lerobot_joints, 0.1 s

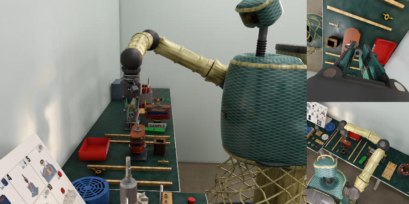R joints 116 16 78 101 113 82 -1, 648 136 190, 2 0 -100, 99 -15 2, 20. Torso joints 470. Base. Camera 676 1158 534, -11 -96 -27, -99 11 2
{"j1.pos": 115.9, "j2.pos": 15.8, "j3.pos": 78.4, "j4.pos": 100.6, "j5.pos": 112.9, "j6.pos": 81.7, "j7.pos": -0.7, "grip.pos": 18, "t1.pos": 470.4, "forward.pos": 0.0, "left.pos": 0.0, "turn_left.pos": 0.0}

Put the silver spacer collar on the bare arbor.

{"j1.pos": 116.7, "j2.pos": 17.8, "j3.pos": 78.5, "j4.pos": 104.5, "j5.pos": 113.7, "j6.pos": 81.6, "j7.pos": 1.1, "grip.pos": 9, "t1.pos": 470.3, "forward.pos": 0.1, "left.pos": 0.0, "turn_left.pos": 0.0}
